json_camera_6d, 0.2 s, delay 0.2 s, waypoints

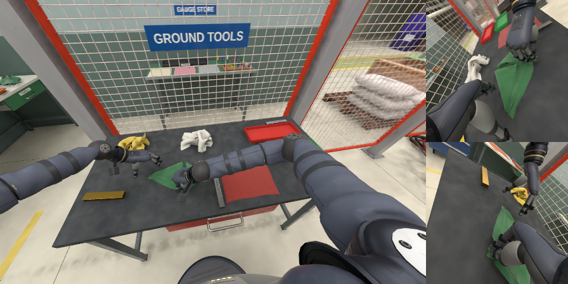R -137 214 654, 0 70 71, -89 -33 32, 0, tips 14 41 125, 22 51 126, 4 49 126, -13 47 122, -28 49 109. L -311 133 681, 0 70 71, -82 40 -40, 96, tips 15 12 123, 21 -106 124, 4 -106 125, -12 -107 121, -28 -105 102. Base. Head -15 45. Camera 1479, 0 -71 -71
{"right": {"position": [-0.137, 0.214, 0.654], "rotation": [-0.457, 0.632, -0.626, -0.890, -0.326, 0.320], "gripper": 0.000, "thumb": [0.014, 0.041, 0.125], "index": [0.022, 0.051, 0.126], "middle": [0.004, 0.049, 0.126], "ring": [-0.013, 0.047, 0.122], "little": [-0.028, 0.049, 0.109]}, "left": {"position": [-0.311, 0.133, 0.681], "rotation": [0.569, 0.585, -0.578, -0.822, 0.403, -0.402], "gripper": 0.096, "thumb": [0.015, 0.012, 0.123], "index": [0.021, -0.106, 0.124], "middle": [0.004, -0.106, 0.125], "ring": [-0.012, -0.107, 0.121], "little": [-0.028, -0.105, 0.102]}, "base": [0.000, 0.000, 0.000], "head": [-0.260, 0.786]}

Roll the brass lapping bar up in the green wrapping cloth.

{"right": {"position": [-0.144, 0.217, 0.654], "rotation": [-0.454, 0.632, -0.628, -0.891, -0.323, 0.319], "gripper": 0.000, "thumb": [0.020, 0.077, 0.105], "index": [0.019, 0.029, 0.116], "middle": [0.005, 0.037, 0.120], "ring": [-0.013, 0.048, 0.122], "little": [-0.027, 0.049, 0.109]}, "left": {"position": [-0.319, 0.136, 0.678], "rotation": [0.577, 0.581, -0.575, -0.817, 0.408, -0.407], "gripper": 0.096, "thumb": [0.015, 0.012, 0.123], "index": [0.022, -0.107, 0.124], "middle": [0.004, -0.106, 0.125], "ring": [-0.012, -0.106, 0.121], "little": [-0.028, -0.105, 0.102]}, "base": [0.000, 0.000, -0.001], "head": [-0.259, 0.787]}
